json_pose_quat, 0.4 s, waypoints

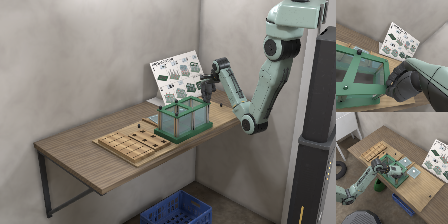R 518 -273 1042, -1 -1 -100, 71 -70 0, 5, tips 21 45 149, 31 69 150, 8 70 150, -13 52 67. Base. Camera -345 1640 1913, 46 -79 -41, -86 -50 0
{"arm": {"position": [0.518, -0.273, 1.042], "rotation": [0.002, 0.922, 0.388, -0.006], "gripper": 0.005, "thumb": [0.021, 0.045, 0.149], "index": [0.031, 0.069, 0.150], "middle": [0.008, 0.070, 0.150], "ring": [-0.013, 0.052, 0.067]}, "base": [0.000, 0.000, 0.000]}

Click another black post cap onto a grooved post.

{"arm": {"position": [0.518, -0.273, 1.039], "gripper": 0.008, "thumb": [0.021, 0.044, 0.148], "index": [0.032, 0.070, 0.149], "middle": [0.007, 0.072, 0.150]}}
